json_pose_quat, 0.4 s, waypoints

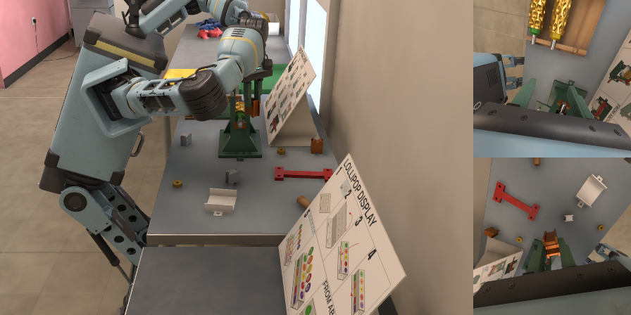R 428 -269 252, 0 -1 -100, -88 -48 1, 25. L 433 151 209, -33 6 -94, 93 -15 -33, 62. Base. Camera 141 -1623 762, 15 88 -45, 98 -17 0
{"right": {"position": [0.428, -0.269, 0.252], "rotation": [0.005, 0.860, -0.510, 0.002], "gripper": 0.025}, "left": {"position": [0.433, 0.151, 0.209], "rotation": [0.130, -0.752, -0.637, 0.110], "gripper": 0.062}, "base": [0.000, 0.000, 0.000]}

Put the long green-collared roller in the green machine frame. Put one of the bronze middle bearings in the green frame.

{"right": {"position": [0.425, -0.181, 0.283], "rotation": [0.005, 0.964, -0.265, 0.003], "gripper": 0.016}, "left": {"position": [0.382, 0.225, 0.168], "rotation": [0.100, -0.758, -0.638, 0.084]}}
